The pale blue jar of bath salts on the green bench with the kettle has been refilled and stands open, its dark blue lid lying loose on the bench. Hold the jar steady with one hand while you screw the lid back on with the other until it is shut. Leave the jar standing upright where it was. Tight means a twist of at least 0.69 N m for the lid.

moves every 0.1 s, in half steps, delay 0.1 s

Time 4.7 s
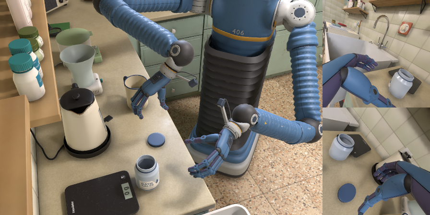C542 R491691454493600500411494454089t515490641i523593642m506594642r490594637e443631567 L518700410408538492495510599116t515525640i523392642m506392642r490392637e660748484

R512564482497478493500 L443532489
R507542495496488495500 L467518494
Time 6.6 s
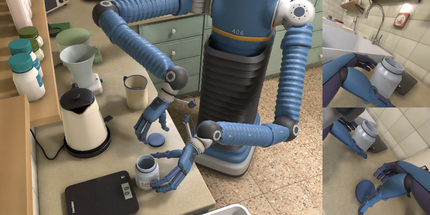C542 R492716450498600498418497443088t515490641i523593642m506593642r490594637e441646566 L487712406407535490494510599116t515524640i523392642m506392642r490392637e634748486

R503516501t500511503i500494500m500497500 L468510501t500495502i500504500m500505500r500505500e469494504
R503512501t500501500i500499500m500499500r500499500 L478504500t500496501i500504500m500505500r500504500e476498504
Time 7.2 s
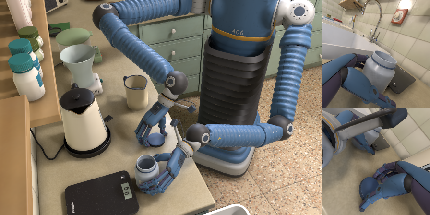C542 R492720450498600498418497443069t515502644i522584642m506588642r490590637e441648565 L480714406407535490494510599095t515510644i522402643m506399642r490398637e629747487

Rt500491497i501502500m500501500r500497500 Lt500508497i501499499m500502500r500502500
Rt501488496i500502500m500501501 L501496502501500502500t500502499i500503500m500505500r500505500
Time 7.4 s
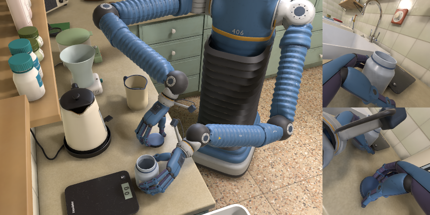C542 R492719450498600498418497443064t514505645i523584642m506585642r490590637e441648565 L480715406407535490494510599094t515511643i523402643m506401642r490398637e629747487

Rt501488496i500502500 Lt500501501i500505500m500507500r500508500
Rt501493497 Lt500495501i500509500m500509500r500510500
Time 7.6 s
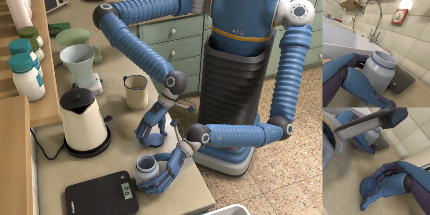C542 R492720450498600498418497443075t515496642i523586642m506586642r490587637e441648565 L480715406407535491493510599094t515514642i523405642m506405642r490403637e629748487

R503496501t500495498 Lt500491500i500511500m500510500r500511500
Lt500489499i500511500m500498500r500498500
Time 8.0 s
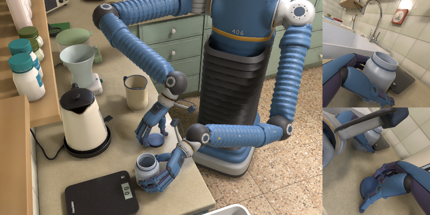C542 R492720450498600498418497443077t515495642i523586642m506586642r490587637e441648565 L480714406407534491493510599081t515508645i523415643m506409642r490408638e629748487

Rt500498499 Lt501491504i499508499m500505500r500501500
Lt502473507i498520497m500512499r500504500
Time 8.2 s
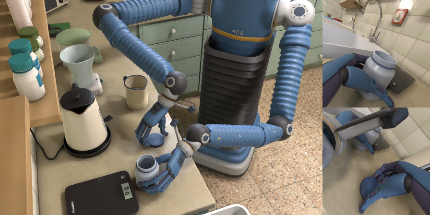C542 R492720450498600498418497443077t515494641i523586642m506586642r490587637e441648565 L480715406407534490493510599085t515509643i523410642m506407642r490405637e629748488

Rt499500499 Lt502458504i498531495m500517498r500506500
Rt499500499 Lt502457499i498531493m500515497r500507500
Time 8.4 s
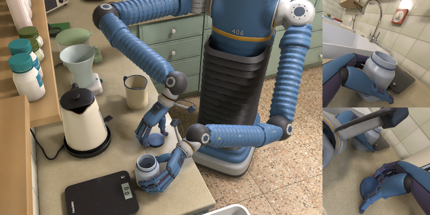C542 R492720450498600498418497443077t515494642i523586642m506586642r490587637e441648565 L480714406407534490493510599069t515497647i523414642m506412642r490408637e629748487

Rt499500499 Li498531493m500515497r500507500
Rt500500499 Li498532493
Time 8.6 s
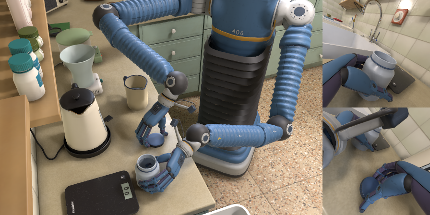C542 R492720450498600498418497443075t515496642i523586642m506586642r490587637e441648565 L480714406407534490493510599076t514502645i523412642m506410642r489407638e629748488

Lt503457502i498532495r500506500
Lm500518497r500505500
hold
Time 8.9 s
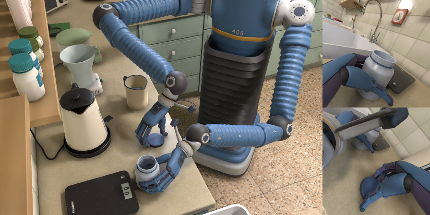C542 R492720450498600498418497443074t515498642i523586642m506586642r490587637e441648565 L480715406407534490493510599079t514503644i523410642m506408643r489405638e629748488

Rt500501500i500498500m500498500r500498500
Rt500505501i500495500m500495500r500495500
Ri500492500m500495500r500495500
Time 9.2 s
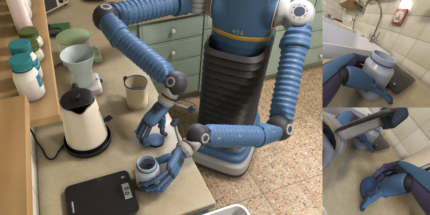C542 R492720450498600498418497443072t515498642i523585642m506585642r490586637e441648565 L480715406407534490493510599079t514503644i523409642m506408643r489405638e629748488

Rt500505501i500495500m500495500r500495500
Rt500502501i500499500m500500499r500495500
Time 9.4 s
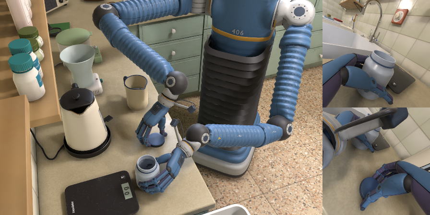C542 R492720450498600498418497443068t515499643i523582642m506583642r490582637e441648565 L480715406407534490493510599079t514503644i523409642m506408643r489405638e629748488

Rt500504501m500500499
R503492501
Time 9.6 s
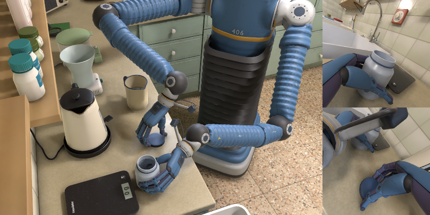C542 R492720450498600498418497443068t515499643i523582642m506583642r490579637e441648565 L480715406407534490493510599079t514503644i523409642m506408643r489405638e629748488

R502468499t500505501i500498500m500499500
R500436496m500498500
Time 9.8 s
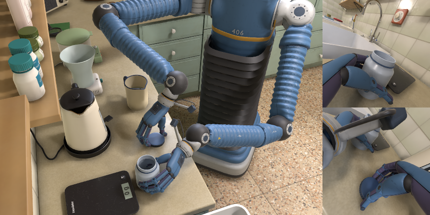C542 R492718450498600498418497443068t515500643i523583642m506583642r490578637e441647565 L480715406407534490493510599079t514503644i523409642m506408643r489405638e629748488

R499406487500490500500
R499394477501478502500 Lt504458501i498533494m499519496r501506500
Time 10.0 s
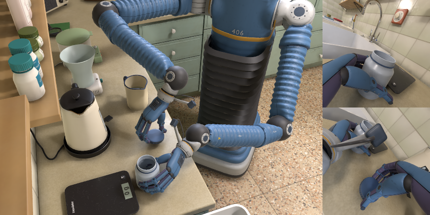C542 R492712449498600498419497442067t515500643i523583643m506583642r490578637e441646566 L480715406407534490493510599079t514503644i523409642m506408643r489405638e629748488

R497398462501468502500
R493410448500464500500
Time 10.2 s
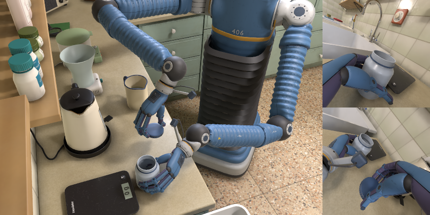C542 R491700446497600498425497434067t515500643i523583643m506583642r490578637e441641567 L480714406407534490493510599080t515504643i523409642m506408643r490405638e629748488

R489426433499462498500
R489442422500460500500
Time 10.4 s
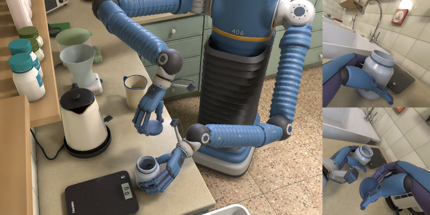C542 R490692440498600498434497425067t515500643i523582643m506583642r490578637e442637566 L480715406407534490493510599081t516504643i523408642m506407643r490404638e629748488

R488462416500460500500e527502461
R487474412499460498500
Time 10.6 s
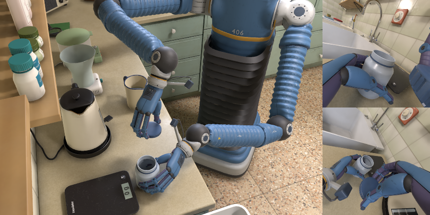C542 R489687431498600499446498416067t515500643i523582643m506583642r490578637e444636564 L480715406407534490493510599081t516503643i523408642m506407643r490404638e629748488

R487488412499460498500
R486500415500462500500
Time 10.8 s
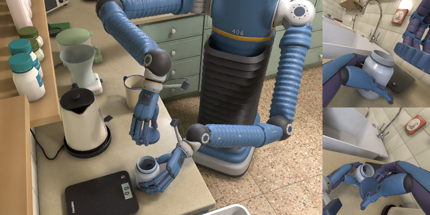C542 R487685422499600499459499409067t515500643i523582643m506583642r490578637e447636560 L480715406407534490493510599080t516503643i523408642m506407643r490404638e629748488

R489508422498462501500 Lt501457502
R492514434497462499500
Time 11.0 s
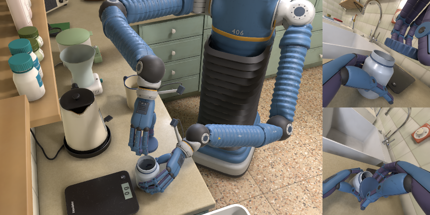C542 R485686411499600500476499403067t515500643i523582643m506583642r490578637e453640552 L480715406407534490493510599080t516503644i523408642m506407643r490404638e629748488

R494518455497470499500
R496518476498480501500
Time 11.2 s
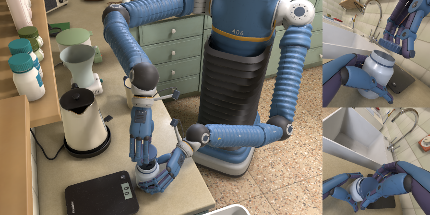C542 R484687406500600499486499401067t515500643i523582643m506583642r490578637e454642550 L480715406407534490493510599080t515502644i523408642m506407643r490404638e629748488

R501510491498488501500
hold
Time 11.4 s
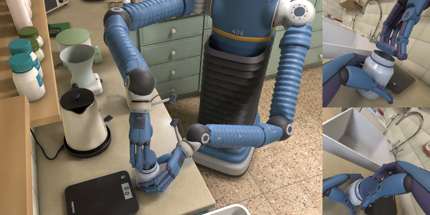C542 R484689404500600499492499400067t515500643i523582643m506583642r490578637e455645548 L480715406407534490493510599080t515502644i523408642m506407643r490404638e629748488

R501498502
hold
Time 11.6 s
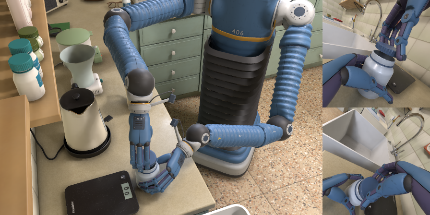C542 R484689404500600498493498400067t515500643i523582643m506583642r490578637e455646548 L480714406407534490493510599080t515502644i523408642m506407643r490404638e629748488

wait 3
R503496503
hold
hold
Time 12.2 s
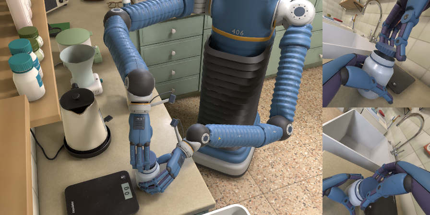C542 R484689404500600498493498400067t515500643i523582643m506583642r490578637e455646548 L480715406407534490493510599080t515502644i523408642m506407643r490404638e629748488

hold
R504502498502500495500
R505510496503500492500
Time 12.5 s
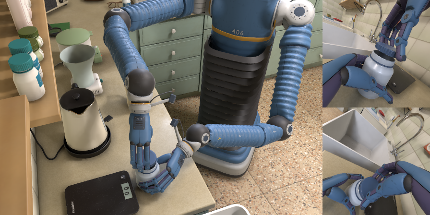C542 R484689404500600498493498400067t515500643i523582643m506583642r490578637e455646548 L480715406407534490493510599080t515502644i523408642m506407643r490404638e629748488

R503512497502500495500
R502506499501500497500
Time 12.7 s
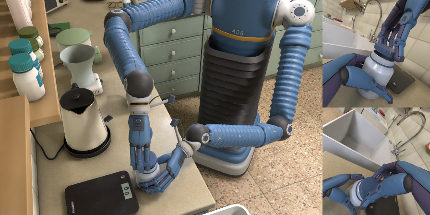C542 R485691404503600500493500400067t515500643i523582643m506583642r490578637e456647547 L480715406407534490493510599080t515502644i523408642m506407643r490404638e629748488

R503504501t501503500i499497499
R503504501
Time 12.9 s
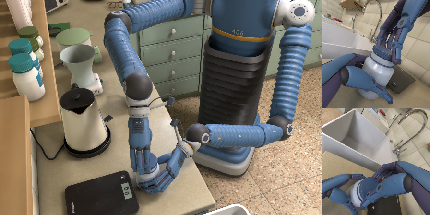C542 R485692403504600500493501400067t515500643i523582643m506583642r490578637e456648547 L480715406407534490493510599080t515502644i523408642m506407643r490404638e629748488

R503504501 Lt502457501m500520495r500506499
R501504502
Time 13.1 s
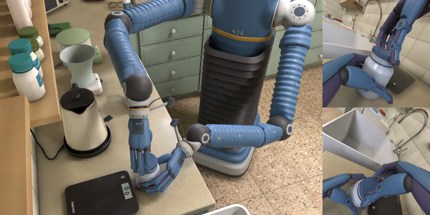C542 R485693403504600500493501400066t516501643i523582642m506583642r490578637e456648547 L480715406407534490493510599080t515502644i523408642m506407643r490404638e629748488

R502504504
hold
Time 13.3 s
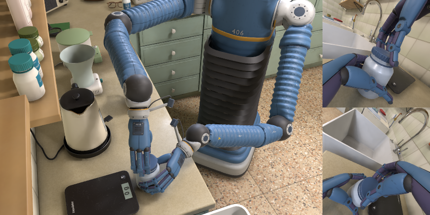C542 R485694403504600500493501400066t516501643i523583642m506583642r490578637e456649547 L480715406407534490493510599080t515503643i523408642m506407642r489403637e629748488

R503498501
hold
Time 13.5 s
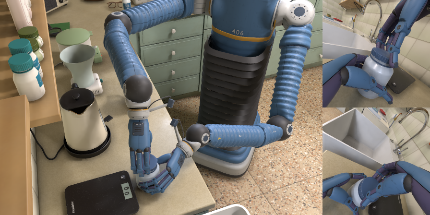C542 R485694403504600500493501400066t516501643i523583642m506583642r490578637e456649547 L480715406407534490493510599080t514502644i523407642m506406642r489403637e629748488

hold
Rt499502500
R503498501500506500500t499503501i500496500
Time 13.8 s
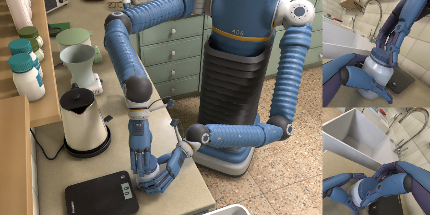C542 R485694403504600500493501400066t516501643i523583642m506583642r490578637e456649547 L480715406407534490493510599080t514502644i523407642m506406642r489403637e629748488

R503498501500528500500t499508502i500494500m500496500
R503498503500556500500t500515503i499491499m500495500
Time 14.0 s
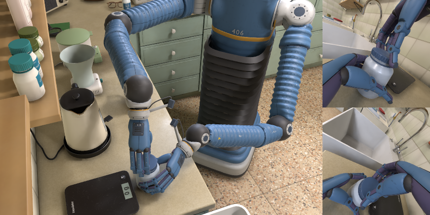C542 R485694403505600500485501401066t515500643i523582642m506582642r490578637e456648547 L480715406407534490493510599080t514502644i523407642m506406642r489403637e629748488

R505498502498580501500t501517503i499491499e528486473 Lt504457501
R505498502499596503500i499491499m500495499r500499500
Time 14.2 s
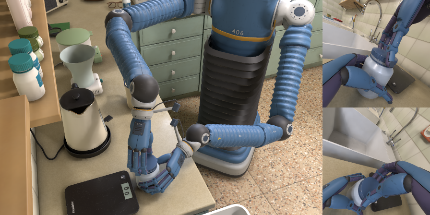C542 R485694404505600499466501406065t514502643i523581642m506582643r490578637e457646547 L480715406407534491494510599080t514502644i523407642m506406642r489403637e629748488

R506500500501606502500t501513502 L504494498
R504498498501612502500t502511502i499492499
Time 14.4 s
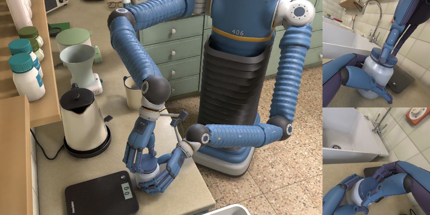C542 R485694403504600498435501424065t514502643i523582642m506582643r490577637e460644544 L480715406407534491494510599080t514502644i523407642m506406642r489403637e629748488

R504500498501616502500t502509502i499493499
R504498500501616502500t501509502i499494500m500496500
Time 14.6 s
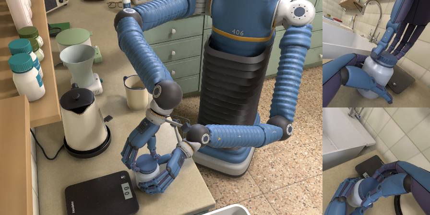C542 R485694403503600496406502467065t515501643i523581642m506582642r490577637e472641534 L480715406406534491494510599080t514502644i523407642m506406642r489403637e629748487

R505498502502604504500t501508502i499495500m500497500 L503494501
R503498503503586503500m500498500
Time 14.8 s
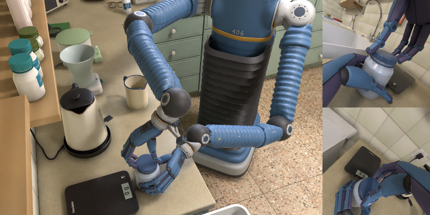C542 R485694403501600495400501506065t515501643i523581642m506582643r490577637e483642527 L480715406406534491494510599080t514502644i523407642m506406642r489403637e629748487

R503498503503554501500t500503501i500498500m500499500
R502498504501522502500t500500499i500500499m500500499 L502494504
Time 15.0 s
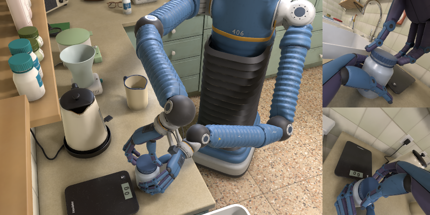C542 R485695402500600496403501525065t515501643i523581642m506582643r490577637e488643524 L480715406406534491494510599080t514502644i523407642m506406642r489403637e628748487

Rt500499500i500501500r500501500
Ri500501500m500501500
